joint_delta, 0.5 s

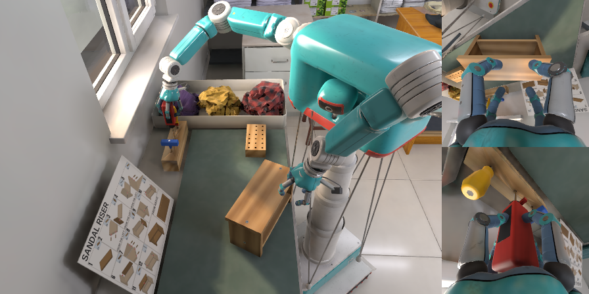R joints 39 88 -64 85 95 -51 -44, 430 -585 218, 21 2 -98, 64 76 15, 35, tips 0 -23 122, 23 0 121, 0 26 122, -26 0 122. L joints 123 36 -136 126 -120 13 -163, 361 97 292, 14 -32 -94, 38 89 -25, 60, tips 0 37 123, 36 0 123, 0 -37 123, -37 0 123. Torso joints 633. Base. Camera 870 534 1090, -38 -63 -68, -82 57 -7

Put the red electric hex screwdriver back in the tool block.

R491488498491494513498485t500534478i458502466m498455465r544502466 L501500498500501498499499t500500500i500500500m500500500r500500500 B500500500
